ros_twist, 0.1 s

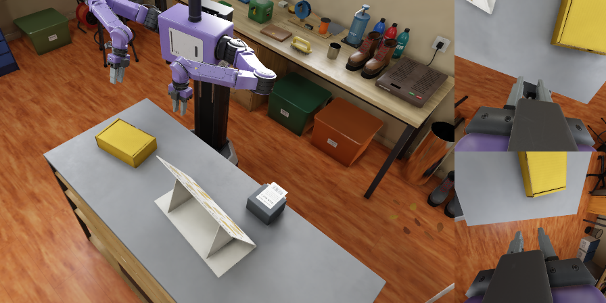R 444 -172 1041, 38 0 -93, 93 0 38, 33. L 428 177 1022, 14 0 -99, 0 -100 0, 29. Base. Camera 1330 909 2065, -59 -31 -75, -52 85 6

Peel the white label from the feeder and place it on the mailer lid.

right_twist: {linear: {x: 0.000, y: 0.000, z: 0.000}, angular: {x: 0.00, y: 0.00, z: 0.00}}
right_gripper: {position: 0.033}
left_twist: {linear: {x: 0.000, y: 0.000, z: 0.000}, angular: {x: 0.00, y: 0.00, z: 0.00}}
left_gripper: {position: 0.029}
cmd_vel: {linear: {x: -0.009, y: 0.000}, angular: {z: 0.07}}
